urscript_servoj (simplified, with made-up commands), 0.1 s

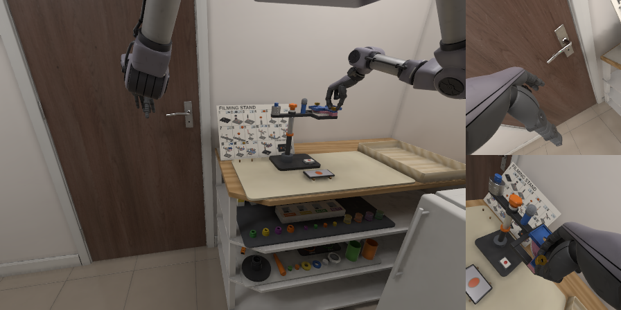R joints -7 37 116 39 -67 -2, 445 -378 304, 0 0 -100, 95 30 0, 17, tips 14 29 124, 22 61 125, 5 61 125, -12 41 58, -27 38 53. L joints 21 21 79 22 -64 -4, 592 424 272, 0 0 -100, -100 0 0, 96, tips 15 12 123, 26 -105 124, 5 -106 125, -16 -106 122, -40 -102 103. Torso joints 788. Base. Camera -417 247 471, 91 -18 -38, -19 -98 1
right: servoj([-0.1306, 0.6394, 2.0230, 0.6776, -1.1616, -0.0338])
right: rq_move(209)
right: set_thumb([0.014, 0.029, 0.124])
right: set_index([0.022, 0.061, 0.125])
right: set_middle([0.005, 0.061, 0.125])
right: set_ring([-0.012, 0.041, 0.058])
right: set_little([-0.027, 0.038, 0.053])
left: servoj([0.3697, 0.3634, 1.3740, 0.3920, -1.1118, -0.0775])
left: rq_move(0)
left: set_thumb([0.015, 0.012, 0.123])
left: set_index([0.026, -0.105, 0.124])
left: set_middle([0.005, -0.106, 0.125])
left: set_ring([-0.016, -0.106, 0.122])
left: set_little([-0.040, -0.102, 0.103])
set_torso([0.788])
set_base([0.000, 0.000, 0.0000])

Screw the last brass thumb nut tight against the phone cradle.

right: servoj([-0.1094, 0.3997, 2.0440, 0.1815, -1.2931, 0.3745])
right: rq_move(248)
right: set_thumb([0.016, 0.042, 0.120])
right: set_index([0.021, 0.053, 0.122])
right: set_middle([0.005, 0.055, 0.122])
right: set_ring([-0.011, 0.041, 0.056])
right: set_little([-0.027, 0.039, 0.052])
left: servoj([0.3705, 0.3624, 1.3734, 0.3907, -1.1114, -0.0776])
set_base([0.000, 0.000, -0.0001])
